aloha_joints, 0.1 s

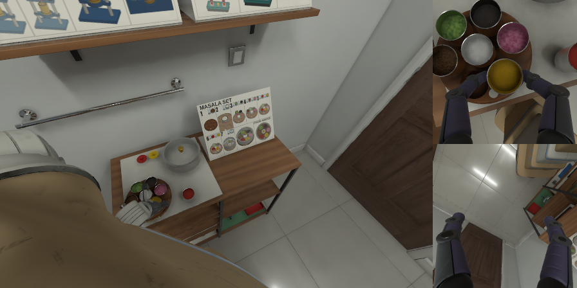R joints -13 139 18 120 -60 39 55, 302 -399 467, 0 0 -100, 0 100 0, 126, tips 0 -74 146, 0 74 147. L joints -30 43 -46 113 55 -56 143, 166 403 62, 37 34 -87, 67 -74 0, 47, tips 0 32 146, 0 -32 146. Torso joints 671. Base. Head 33 49. Camera 77 42 758, 55 36 -76, 55 -84 0
[-0.528, 0.747, -0.805, 1.976, 0.960, -0.985, 2.493, 0.38, 0.000, 0.032, 0.146, 0.000, -0.032, 0.146, -0.227, 2.423, 0.310, 2.101, -1.051, 0.672, 0.957, 1.00, 0.000, -0.074, 0.146, 0.000, 0.074, 0.147, 0.671, 0.000, 0.000, 0.000, 0.581, 0.857]

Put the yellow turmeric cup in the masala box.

[-0.523, 0.740, -0.794, 1.939, 0.903, -0.971, 2.543, 0.26, 0.000, 0.018, 0.142, 0.000, -0.012, 0.141, -0.229, 2.424, 0.311, 2.099, -1.050, 0.673, 0.957, 1.00, 0.000, -0.074, 0.146, 0.000, 0.074, 0.147, 0.671, 0.000, 0.000, 0.000, 0.579, 0.857]
